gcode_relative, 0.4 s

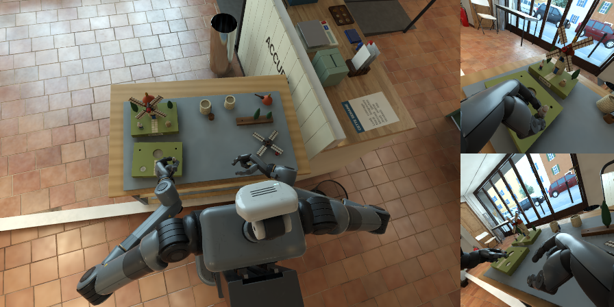R 329 -42 141, -12 89 -44, 99 13 1, 14, tips 17 25 123, 25 67 124, 6 44 75, -13 40 67. L 406 234 105, 53 -54 -66, -54 -81 22, 3, tips 16 -31 123, 24 -56 125, 6 -45 64, -14 -43 56. Base. Camera 32 136 1184, 33 -14 -93, -15 -98 10

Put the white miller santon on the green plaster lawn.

T1 G91 G1 X0.0 Y0.0 Z0.0 A0.0 B0.0 C0.0 S13.7
T2 G91 G1 X-1.7 Y62.1 Z0.6 A-0.4 B0.2 C16.0 S0.0
